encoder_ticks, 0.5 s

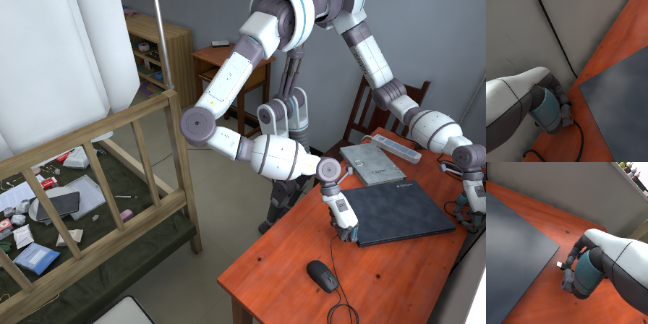R joints 7 60 -30 115 11 -63 77, 514 -413 430, 4 1 -100, 89 -45 3, 2, tips 24 42 133, 28 72 136, 9 55 79. L joints 46 8 -38 63 34 -51 -8, 809 -37 412, 3 -5 -100, -82 57 -6, 0, tips 25 -47 133, 28 -70 135, 8 -55 79. Torso joints 562. Base. Camera 728 -1124 1323, -53 55 -64, 72 69 -1
2128,2734,1706,3353,2175,1329,2929,2,24,42,133,28,72,136,9,55,79,2572,2137,1615,2761,2435,1471,1957,0,25,-47,133,28,-70,135,8,-55,79,562,0,0,2048

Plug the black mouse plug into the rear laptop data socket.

2130,2717,1699,3337,2161,1330,2927,0,25,50,130,29,64,131,9,55,79,2572,2137,1614,2760,2435,1471,1957,0,26,-55,130,29,-62,131,8,-55,80,562,0,0,2048
